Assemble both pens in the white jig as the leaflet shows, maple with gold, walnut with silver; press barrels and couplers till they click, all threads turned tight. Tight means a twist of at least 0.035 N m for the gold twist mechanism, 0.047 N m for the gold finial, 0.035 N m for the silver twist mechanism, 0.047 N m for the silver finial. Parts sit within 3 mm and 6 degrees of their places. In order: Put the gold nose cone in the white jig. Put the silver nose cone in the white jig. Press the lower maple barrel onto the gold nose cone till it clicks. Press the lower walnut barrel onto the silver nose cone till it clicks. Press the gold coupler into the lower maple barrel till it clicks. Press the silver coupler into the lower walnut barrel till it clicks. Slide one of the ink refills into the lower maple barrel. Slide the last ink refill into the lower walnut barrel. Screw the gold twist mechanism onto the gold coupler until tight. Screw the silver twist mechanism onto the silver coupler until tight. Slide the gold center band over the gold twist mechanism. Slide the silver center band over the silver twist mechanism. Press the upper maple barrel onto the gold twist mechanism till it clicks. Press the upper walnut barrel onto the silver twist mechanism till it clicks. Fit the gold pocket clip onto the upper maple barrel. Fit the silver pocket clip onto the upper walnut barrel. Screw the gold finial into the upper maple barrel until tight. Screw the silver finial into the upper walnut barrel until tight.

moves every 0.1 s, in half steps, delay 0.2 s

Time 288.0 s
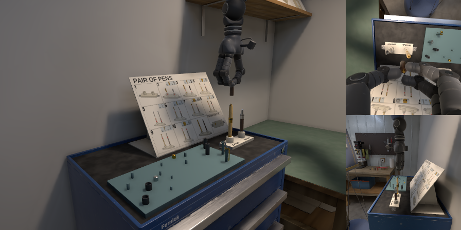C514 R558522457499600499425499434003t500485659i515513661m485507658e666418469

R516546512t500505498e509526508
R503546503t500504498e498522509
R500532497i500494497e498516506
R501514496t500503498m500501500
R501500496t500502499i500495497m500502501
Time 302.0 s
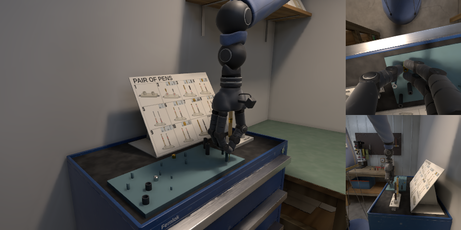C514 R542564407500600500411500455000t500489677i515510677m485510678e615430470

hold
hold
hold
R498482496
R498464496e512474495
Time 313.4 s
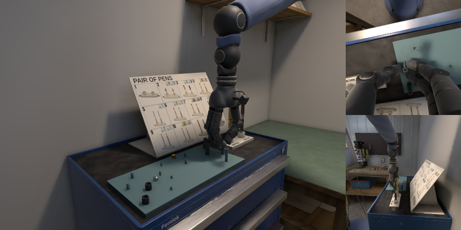C514 R542564420500600500411500455008t500485677i515515678m485515678e624432472

Rt500501500i500495500m500495500
Rt500501500i500498500m500499500
Rt500504498i500499499m500498498
hold
Rt500505498i500498499m500497499
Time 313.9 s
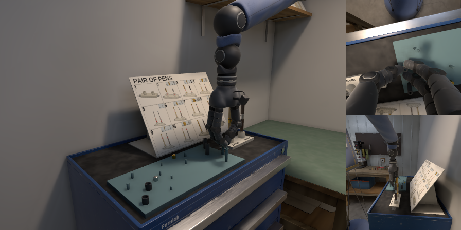C514 R542564420500600500411500455000t500488677i515510678m485509679e624432472

R500494497
R500480497
R500464497
R500446497e517468493
R501430498
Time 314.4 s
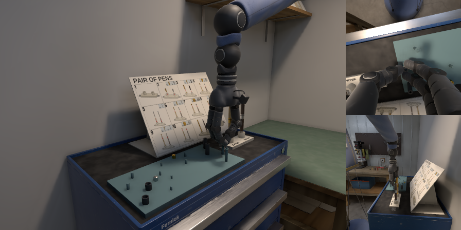C514 R542561420500600500411500455000t500490676i515510678m485507678e626430472

R506416505500492500500
R511410520500484500500e549458492
R524414542501480498500e566460494
R533420560500476497500e580472495
R539432571500474497500e584488498
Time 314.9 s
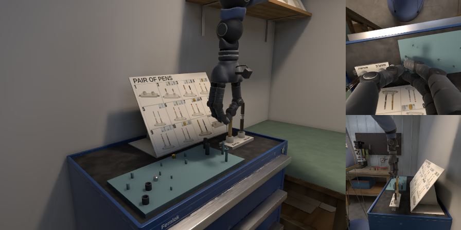C514 R544540424499600500415499448000t500490676i515510678m485507678e638417470

R541440575501472498500e582492497
R543444579501472498500e580494495
R544446580501474498500e573500495
R544456578501476498500e563504494
R542472573501480498500e555508495
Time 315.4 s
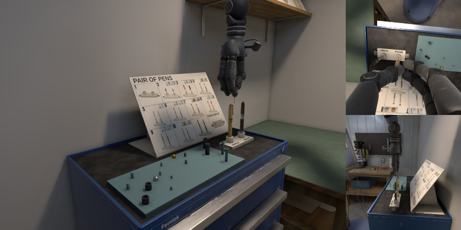C514 R555523445499600500431499428000t500490676i515510678m485507678e661414468

R531502559501486498500e535496493
R521528540503492497500e514496496
R511534518e503508503
R503528503e500514506
R501516498
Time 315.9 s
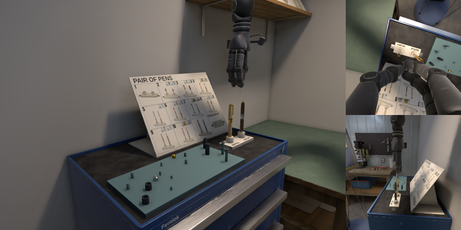C514 R563521461500600499441499419000t500490676i515510678m485507678e670414467

hold
hold
hold
hold
R504498495
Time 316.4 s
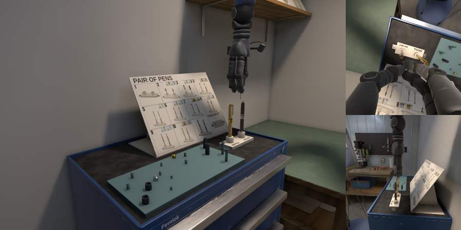C514 R564526462500600500442500419000t500490676i515510678m485507678e669415467

R508498497
R511498496
R511498496
R511498496
R511498496
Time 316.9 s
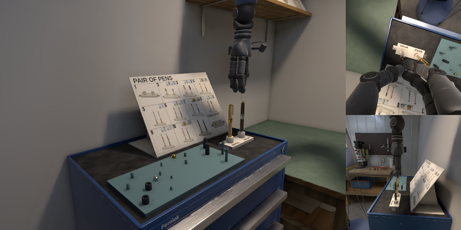C514 R566526462500600500442500419000t500490676i515510678m485507678e672416467

R510500498
R510500498
R510502498
R508504497
R505506497
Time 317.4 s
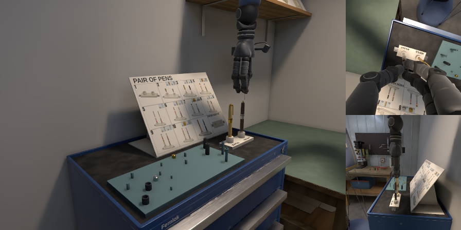C514 R569526462500600500442500419000t500490676i515510678m485507678e674418467

R503508497
R501508496
R501506496
R501506496
R500508497
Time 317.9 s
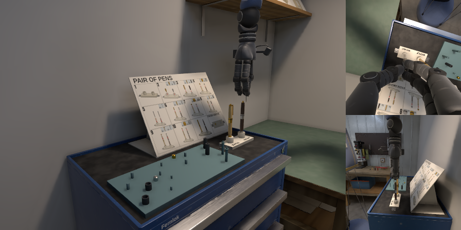C514 R570529462500600500442500419000t500490676i515510678m485507678e675419468

R500508497
R498508496i500496498
R498508496e502504501
R501508496e504504501
R501506496e503506503
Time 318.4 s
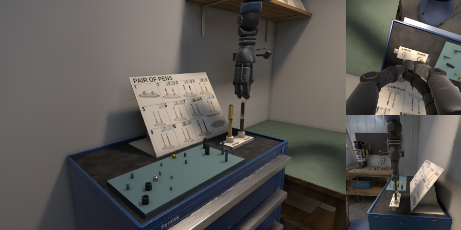C514 R569532462500600500442500419000t500490676i515510678m485507678e674420468

R500508497t500502500i500498500m500498499
R498508496
R498508496
R500504497
R500502497
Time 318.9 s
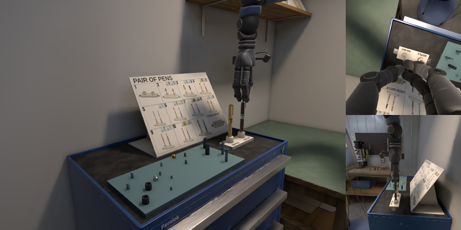C514 R569535462500600500442500419000t500490677i515510678m485507678e673421469

hold
R500500497
hold
R501500496
R501500496
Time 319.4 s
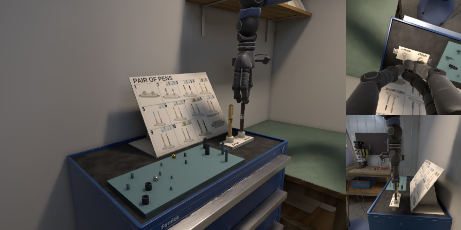C514 R569537462500600500442500419000t500490677i515510678m485507677e673422469

hold
R500500497
R500502497
R501502496
R501500496
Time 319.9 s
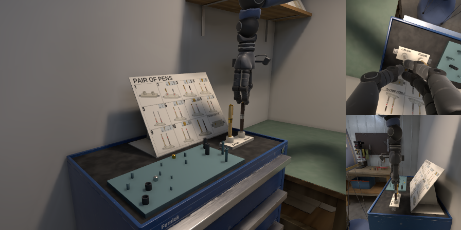C514 R569537462500600500442500419000t500490677i515510678m485507677e673422469

R501500496
R500500497
R500500497i500497498m500499500
R501496496
hold
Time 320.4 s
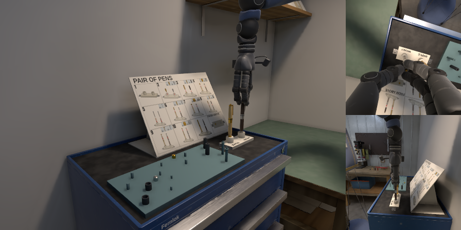C514 R569538462500600500442500419000t500490677i515510678m485506677e673422469

hold
hold
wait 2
Rt500502499i500499500m500499500
Rt500501500i500499500m500499500
Rt500499500i500501500m500501500
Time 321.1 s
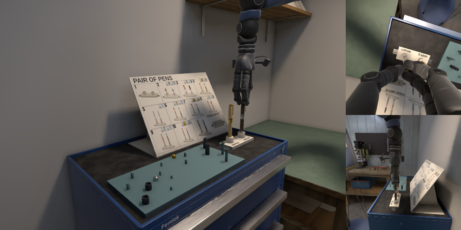C514 R569538462500600500442500419000t500490677i515509677m485507678e673422469

Rt500497500i500503500m500503500
R500498497t500496500i500504500m500505500
Rt500493500i500507500m500509500
Rt500493500i500509500m500510500
Ri500509500m500510500
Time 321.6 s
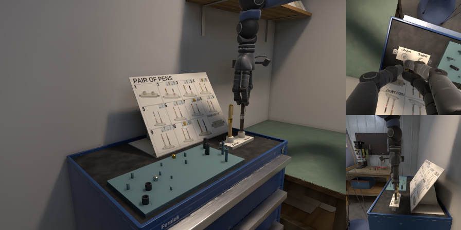C514 R569538462500600500442500419002t500487677i515513678m485509678e673422469

Rt500498499i500507500m500508500
Ri500501500m500502500
R500492497t500494499i500504500m500505500
R500480497t500494500i500502500
R498468496500502500500
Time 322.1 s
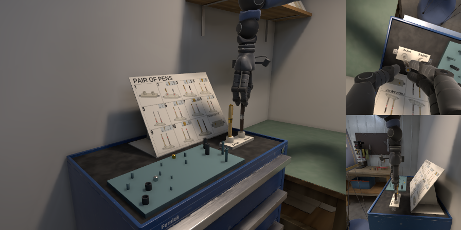C514 R569538462500600500442500419017t500481676i515522678m485520678e673422469

R497458495500510500500
R494458492500518500500
R486468488500524500500
R483484486500526500500
R485500487500518500500e486496501
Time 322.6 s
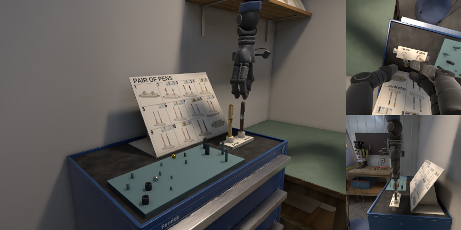C514 R568530462500600500436500423026t500476676i515524678m485524678e674420468

R489510491500510500500
hold
hold
hold
hold
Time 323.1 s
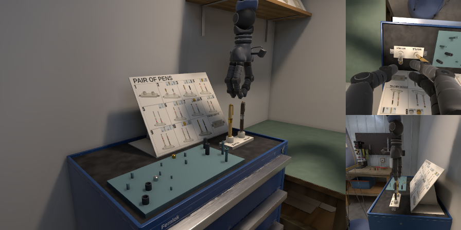C514 R565530460500600500425500434026t500476676i515524678m485524678e670419468

Rt500498501i500501501m500501501
Rt500484505i500515505m500515505
Rt500462507i500535506m500535506
Rt500445502i500556502m500556502
Rt500448496i500553496m500553496
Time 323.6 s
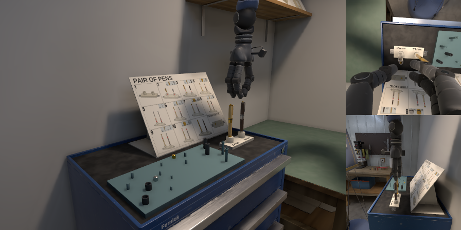C514 R565530460500600500425500434041t500468680i515531681m485531681e670419468

hold
Rt500484495i500516495m500516495
hold
hold
R498488496t500506499i500494499m500494499
